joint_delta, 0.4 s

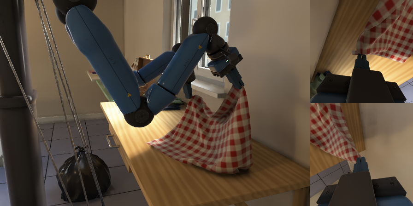R joints 6 22 126 4 -109 -93, 589 -260 1127, 63 -1 -77, 77 -1 63, 2. L joints -12 27 98 -4 -110 -57, 608 116 1005, 27 1 -96, -89 -38 -25, 2. Torso joints 711. Base. Camera 42 -926 1264, 34 91 -25, 94 -34 2

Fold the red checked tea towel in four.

R499506512504497501498 L527477611490492384498 B500500500
